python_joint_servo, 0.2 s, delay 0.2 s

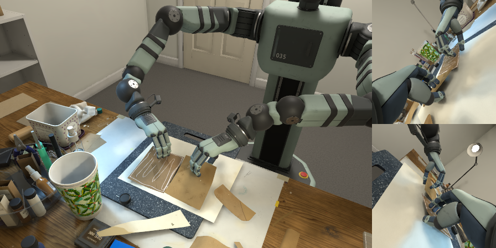R joints 106 37 24 63 -35 -42 -70, 617 -221 796, 15 34 -93, 38 85 37, 20, tips 13 23 105, 17 56 106, 3 55 105, -10 55 102. L joints 75 13 101 78 31 32 -90, 624 -100 800, 31 -22 -92, -75 54 -38, 19, tips 13 -23 105, 18 -55 105, 4 -55 105, -11 -55 102. Torso joints 585. Camera 1060 101 1307, -69 -39 -60, -49 87 1
right.servo_j([1.856, 0.647, 0.422, 1.097, -0.608, -0.736, -1.221])
right.gripper.move(0.020)
right.move_thumb(0.013, 0.023, 0.105)
right.move_index(0.017, 0.056, 0.106)
right.move_middle(0.003, 0.055, 0.105)
right.move_ring(-0.010, 0.055, 0.102)
left.servo_j([1.316, 0.223, 1.764, 1.363, 0.539, 0.567, -1.576])
left.gripper.move(0.019)
left.move_thumb(0.013, -0.023, 0.105)
left.move_index(0.018, -0.055, 0.105)
left.move_middle(0.004, -0.055, 0.105)
left.move_ring(-0.011, -0.055, 0.102)
torso.move(0.585)

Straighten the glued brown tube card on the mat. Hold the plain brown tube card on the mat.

right.servo_j([1.979, 0.537, 0.289, 1.128, -0.481, -0.747, -1.201])
right.gripper.move(0.019)
right.move_thumb(0.013, 0.024, 0.105)
right.move_index(0.018, 0.055, 0.106)
right.move_ring(-0.011, 0.056, 0.102)
left.servo_j([1.412, 0.104, 1.822, 1.168, 0.865, 0.484, -1.462])
left.move_thumb(0.012, -0.023, 0.105)
left.move_index(0.017, -0.055, 0.105)
left.move_ring(-0.011, -0.056, 0.102)
